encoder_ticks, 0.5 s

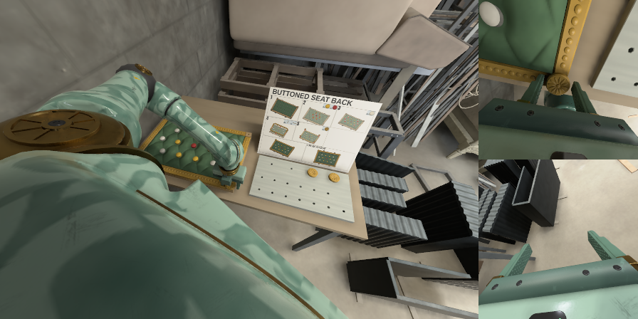R joints -31 18 4 48 21 31 21, 78 -501 655, 64 -37 -68, -65 -74 -20, 110. L joints 73 61 -117 125 73 -74 123, 279 274 898, 0 2 -100, 45 -89 -1, 54. Torso joints 450. Base. Head 43 54. Camera 87 49 1477, 43 40 -81, 68 -73 0
1693,2256,2099,2590,2286,2401,2283,110,2875,2745,718,3468,2880,1211,3446,54,450,0,0,2048,2535,2667

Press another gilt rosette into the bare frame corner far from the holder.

1693,2255,2099,2591,2286,2401,2283,110,2917,2835,726,3541,2920,1178,3422,54,450,0,0,2048,2534,2667
